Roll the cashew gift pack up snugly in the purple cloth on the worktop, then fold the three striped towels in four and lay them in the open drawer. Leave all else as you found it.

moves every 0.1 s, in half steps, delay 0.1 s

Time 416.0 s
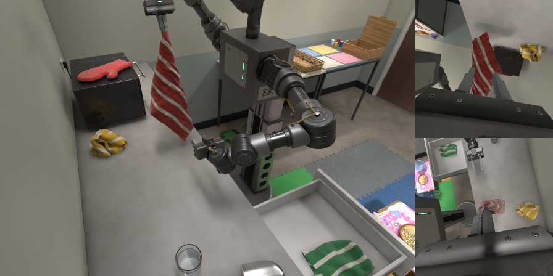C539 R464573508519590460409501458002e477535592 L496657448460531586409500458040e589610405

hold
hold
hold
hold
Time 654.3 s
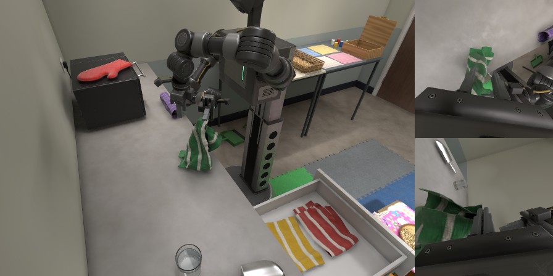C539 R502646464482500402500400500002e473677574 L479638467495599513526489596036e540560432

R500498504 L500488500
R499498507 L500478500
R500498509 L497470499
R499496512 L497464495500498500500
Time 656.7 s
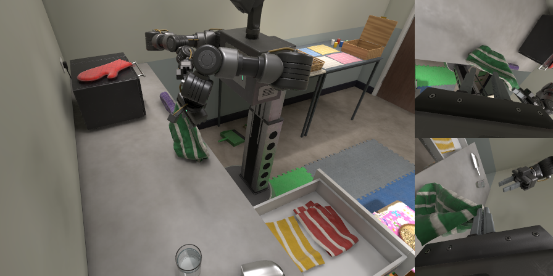C539 R483625489507539408504408461002e435605597 L488626434481584550446449566036e563570416

R479470521513490503500 L517514476518472491500
R478470522513490503500e503450532 L515514477520472490500
R479470521514492502500e503454528 L513514480520472490500
R480468519514492502500e506454522 L512518488521474488500
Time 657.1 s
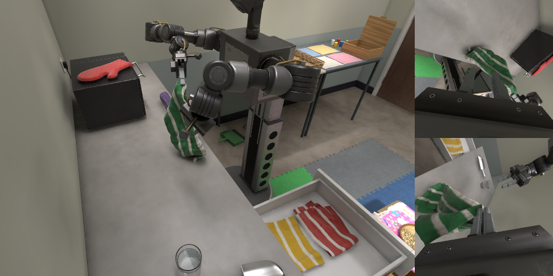C539 R479619493513547413508412454002e435596603 L491629429475579557431445547036e569577412

R482464518514492502500 L511520495520476486500
R483462515515492504500 L509522500522478485500
R482462513515492504500 L507522505522478485500
R482460513516492505500 L506524508523478484500
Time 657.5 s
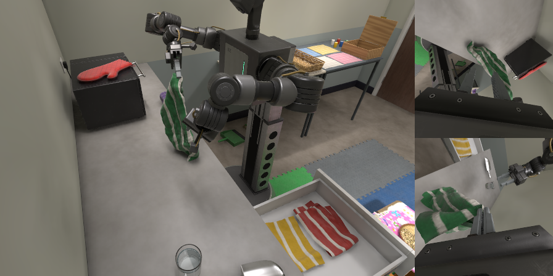C539 R476613496516555418511416446002e436587607 L493632428473573562421446529036e572583409

R482460513516492505500 L506522508523480484500
R483460515516492505500 L506522508523480484500
R483460515517492503500 L505524506523478484500
R483460515517492503500 L505524506523478484500
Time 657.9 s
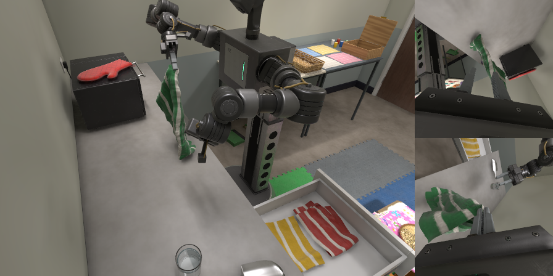C539 R471604499519565426518424438002e439578607 L494637429471565570412454506036e574590407

R484460512516492505500 L505524506522480485500
R484460512516492505500 L504524509522480485500
R482460513516492505500 L504524512524478486500
R484458512516492505500 L500526518524478486500
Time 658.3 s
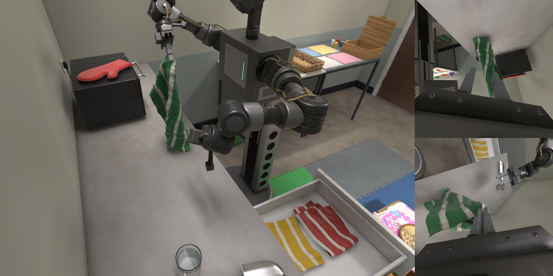C539 R468596502521573435523432431002e444568605 L495642431467557575408464486036e578598406

R486456512516494505500 L497530526525480488500
R487456511516494505500 L493534535525480488500
R488458508516494505500e551436477 L487538542526478489500
R487458506517494507500e562430476 L484540548527478491500
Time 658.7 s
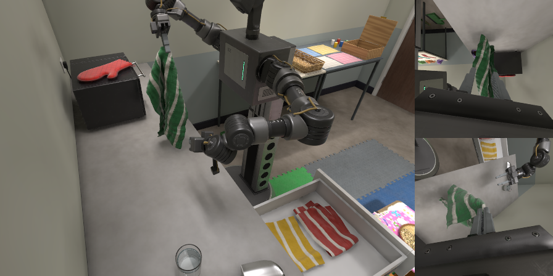C539 R465588504522580445529441425002e451557602 L494649436461547579408477468036e584607405

R487458506515496508500e570428474 L485540550525478492500
R488458508515496508500e575434472 L485538547525480492500
R490462507514496506500e572444469 L487532542523482493500
R490468507512496505500e565456465 L487528537520484495500
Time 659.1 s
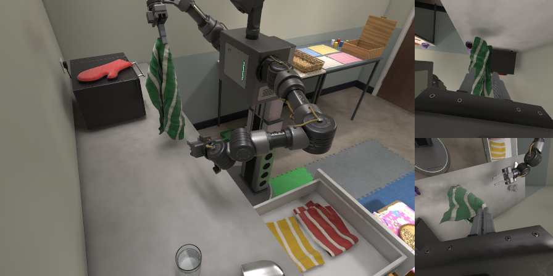C539 R463579505520587454534450420002e464544597 L491657446452536580413490452036e590616405

R491474504511496504500e557468465 L488524530516486497500
R493480504509496505500e547478468 L490520525513488496500
R495484503506498504500e537484475 L494514519510492497500
R497490504 L497510513506494499500
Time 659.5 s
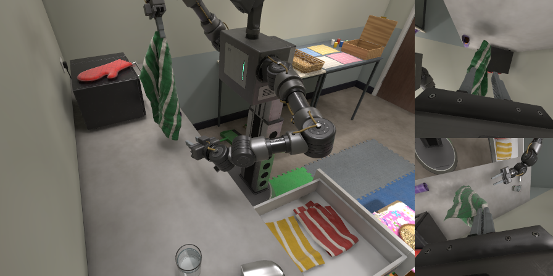C539 R461574506518590461538457418002e476536590 L489661452446529579417499444036e591620405

R499494503
L499502503502500499500
hold
hold
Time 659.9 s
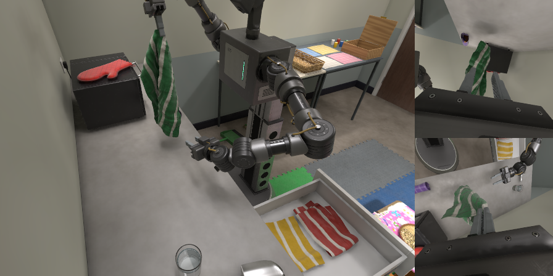C539 R461573506518590461538457418002e479535588 L489662453445527579418500443036e592622405

hold
hold
hold
hold
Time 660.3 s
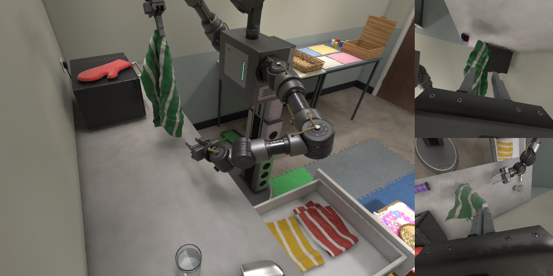C539 R461573506518590461538457418002e479535588 L488662453445527579418500443036e592622405

hold
hold
hold
hold
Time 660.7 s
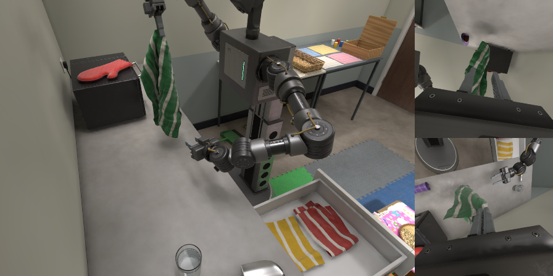C539 R461573506518590461538457418002e479535588 L488662453445527579418500443036e592622405

hold
hold
hold
hold
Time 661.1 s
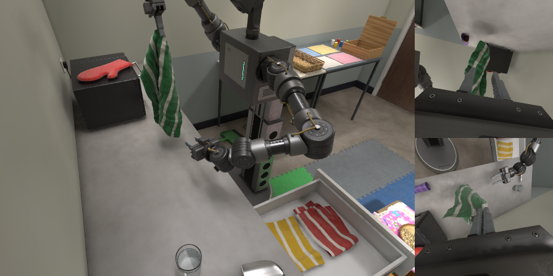C539 R461573506518590461538457418002e479535588 L488662453445527579418500443036e592622405

hold
hold
hold
hold
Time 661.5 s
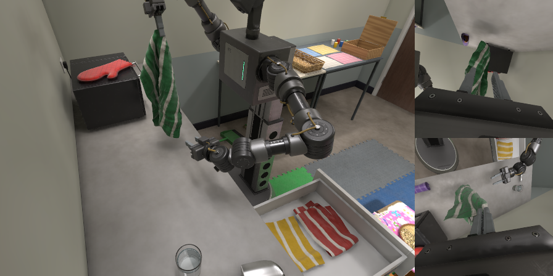C539 R461573506518590461538457418002e479535588 L488662453445527579418500443036e592622405

hold
hold
hold
hold
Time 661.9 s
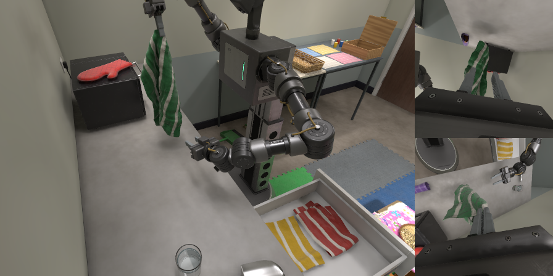C539 R461573506518590461538457418002e479535588 L488662453445527579418500443036e592622405

hold
hold
hold
hold
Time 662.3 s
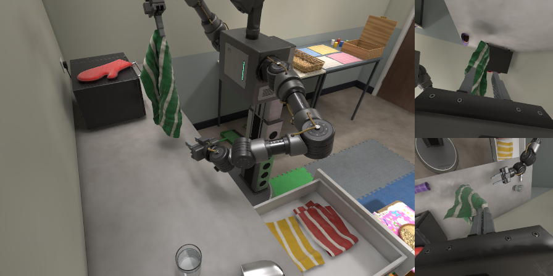C539 R461573506518590461538457418002e479535588 L488662453445527579418500443036e592622405

hold
hold
hold
hold
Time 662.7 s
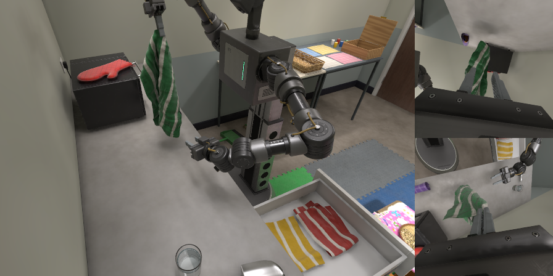C539 R461573506518590461538457418002e479535588 L488662453445527579418500443036e592622405

hold
hold
hold
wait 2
R501498502502502499500
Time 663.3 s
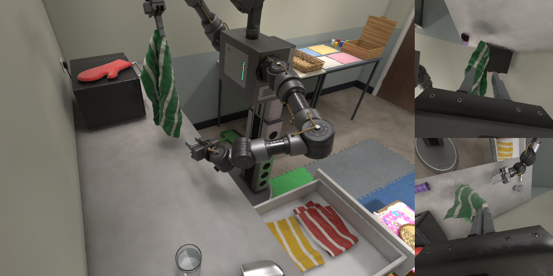C539 R461573506518590461538457418002e479535588 L488662453445527579418500443036e592622405

R501498502502504499500
R502496504501506497500
R502496504502510495500
R501496506501514493500
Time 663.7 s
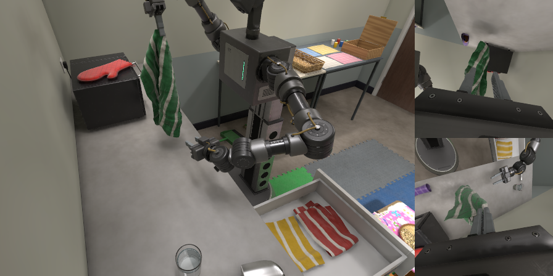C539 R461573506518591461534458416002e479535588 L488662453445527579418500443036e592622405

R503496505503516492500e497498513
R504494507502518490500
R504492509504520489500
R504490509503522487500e498498514
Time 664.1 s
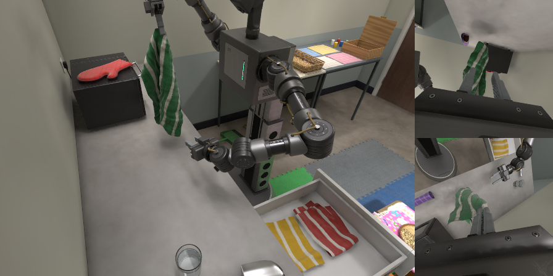C539 R462572508519590461522457412002e478535590 L488662453445527579418500443036e592622405

R504492507504522489500
R504492507504522489500
R504492507503522487500
R504492509503524487500e493500517
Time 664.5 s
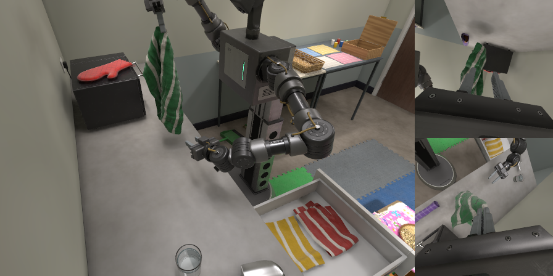C539 R462570509520589460507458410002e478534592 L488662453445527579418500443036e592622405

R504494509503522487500e494498519
R503492510504522489500e498498519
R502492508502522490500e497498517
R504492507502522490500
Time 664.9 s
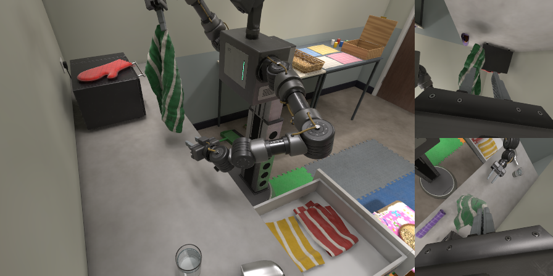C539 R463569511521588458487460409002e477534595 L488662453445527579418500443036e592622405

R505492506503522487500
R504492507503522487500
R502492508503522487500e496498515
R502492508504520489500e499498516
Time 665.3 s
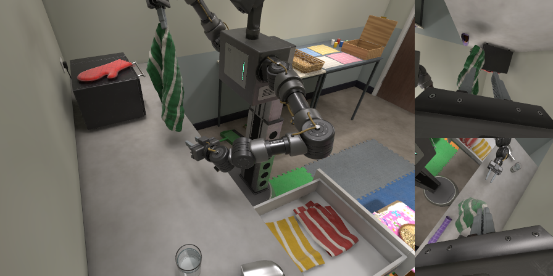C539 R464567512521587456470463412002e476534597 L488662453445527579418500443036e592622405

R504492507502518490500
R505494506501516493500
R503496505502512495500
R499498503502510495500
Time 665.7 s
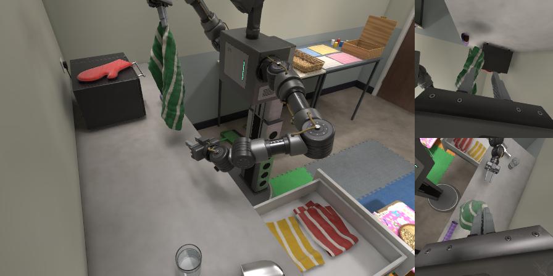C539 R464566513521587455458466416002e475534600 L488662453445527579418500443036e592622405

R501498502
R501498502501504497500
R501498502
hold
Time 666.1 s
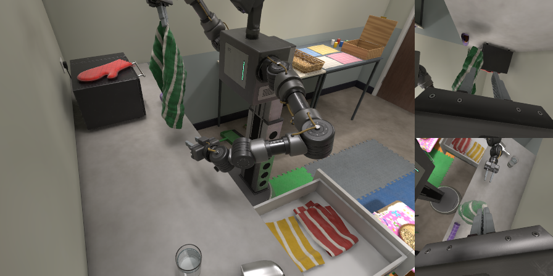C539 R464566513521587455454468417002e475534600 L488662453445527579418500443036e592622405

hold
hold
hold
hold
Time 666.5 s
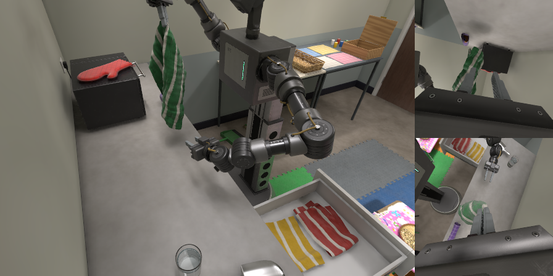C539 R464566513521587455454468417002e475534600 L488662453445527579418500443036e592622405

hold
hold
hold
hold
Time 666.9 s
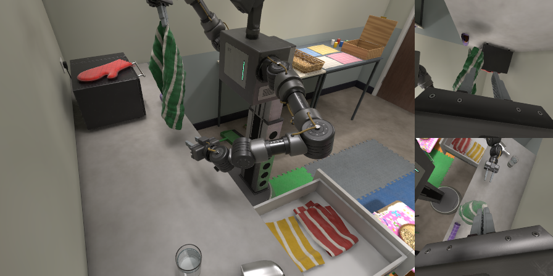C539 R464566513521587455454468417002e475534600 L488662453445527579418500443036e591622405

hold
hold
hold
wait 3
L502500508500496500514
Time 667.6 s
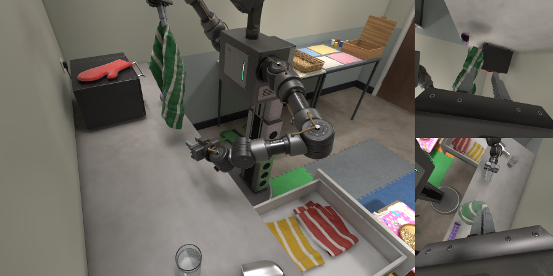C539 R464566513521587455454468417002e475534600 L488662453445527579418500443036e592622405

L505502515500494500500
L508502525500492500500
L511504530501488502500
L513508540501484502500
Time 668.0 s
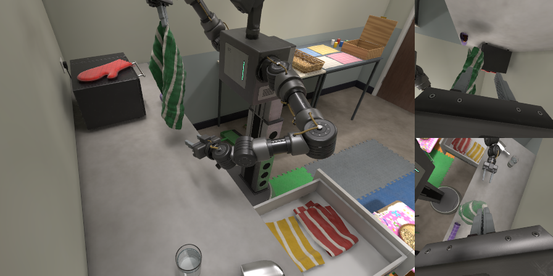C539 R464566513521587455454468417002e475534600 L489662456442527577420500439050e594622406

L515508548501482502500
L518508554501480502500
L519508551501480502500
L519508551501480502500
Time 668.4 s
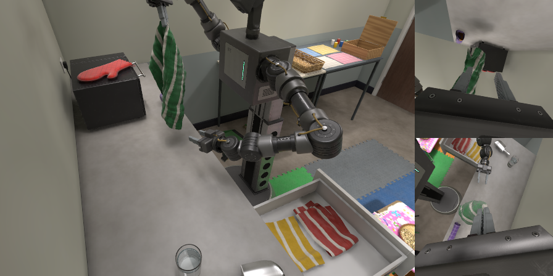C539 R464566513521587455454468417002e475534600 L492664464433526570428500431050e599623406

L517506552501480502500
R500500500 L515508553503480501500
L511510550503478501500
L495514545501478502500
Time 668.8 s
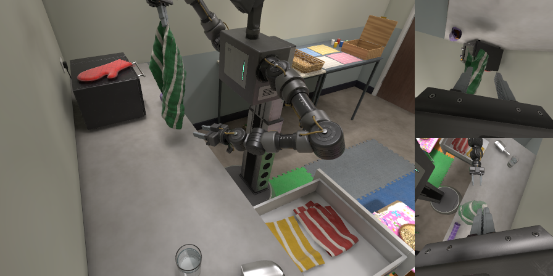C539 R464566513521587455454468417002e475534600 L495666476423525559440500420050e602625407

L481516538502476504500
L470518535502476504500e446556504
L468520534501474502500
L467520532501474502500
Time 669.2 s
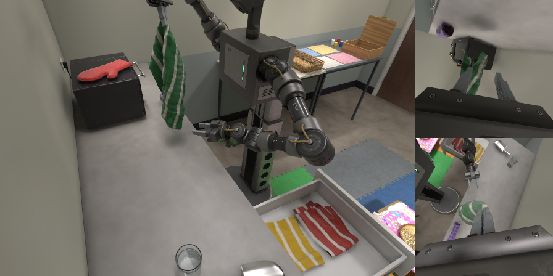C539 R464566513521587455454468417002e475534600 L492669484414522545454500411050e595634408

L469520533501474502500
L467520532501476502500
L463520529501478502500
L461516521501486502500
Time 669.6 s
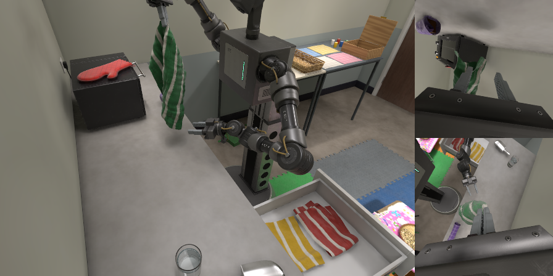C539 R464566513521587455454468417002e476534600 L486673489408522531468500405050e583651413

L465512515
L471506510
L478504506
L488502504
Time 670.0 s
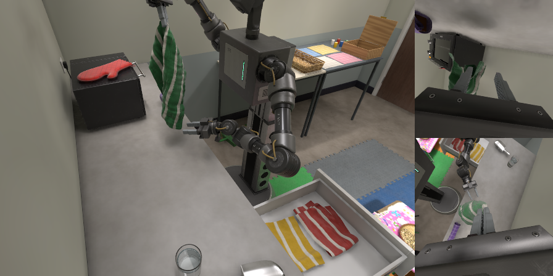C539 R464566513521587455454468417002e476534600 L478676493406521526474500403050e576661418

hold
hold
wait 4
L496500502
L491502504
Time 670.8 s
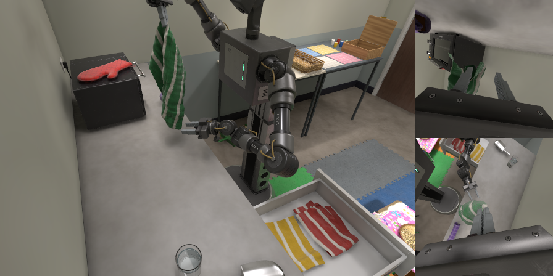C539 R464566513521587455454468417002e476534600 L477676493406521526474500404050e574661419

L486506507
L481508512
L476508514
L474510515
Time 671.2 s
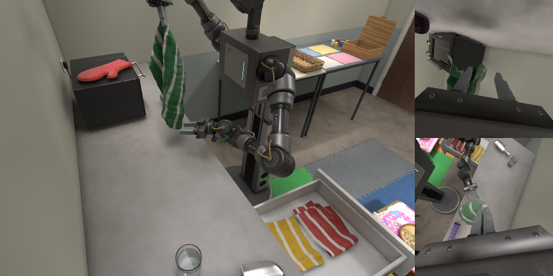C539 R464566513521587455454468417002e476534600 L474677495406521526474500404050e572662420

L475510512
L479508512
L483506511
L487504506
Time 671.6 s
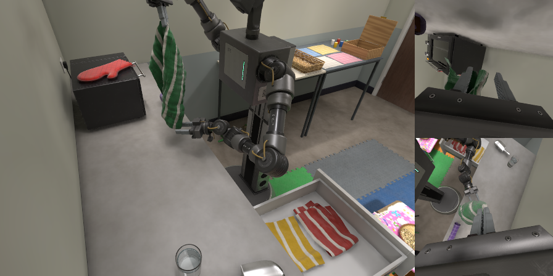C539 R464566513521587455454468417002e476534600 L469679497406521526474500404050e567665422

hold
L498500501
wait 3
L501500502500500500492
hold
